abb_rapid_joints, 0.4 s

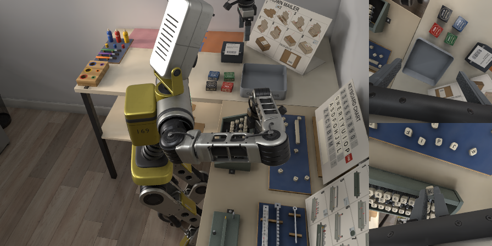R joints 106 26 -103 114 -79 79 71, 360 -52 95, 1 0 -100, 24 -97 0, 14. L joints -13 129 26 88 128 -99 15, 388 392 316, 0 0 -100, 0 100 0, 110. Torso joints 377. Base. Camera 73 -932 1051, 1 73 -69, 99 -7 -7
T_ROB_R: MoveAbsJ [106.4,25.5,-103.3,113.9,-79.1,78.6,71.4], vmax, fine, tool0;
T_ROB_R: g_MoveTo 13.8;
T_ROB_L: MoveAbsJ [-12.7,129.1,25.8,88.1,128.1,-98.8,14.6], vmax, fine, tool0;
T_ROB_L: g_MoveTo 110.0;
Set_torso [376.9];
Set_base [0.0,0.0,0.0];

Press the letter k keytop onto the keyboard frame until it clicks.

T_ROB_R: MoveAbsJ [109.5,19.4,-104.3,125.4,-78.8,73.4,115.4], vmax, fine, tool0;
T_ROB_R: g_MoveTo 0.0;
T_ROB_L: MoveAbsJ [-12.7,129.2,25.9,88.0,128.2,-98.9,14.6], vmax, fine, tool0;
Set_base [-0.1,-0.1,0.0];
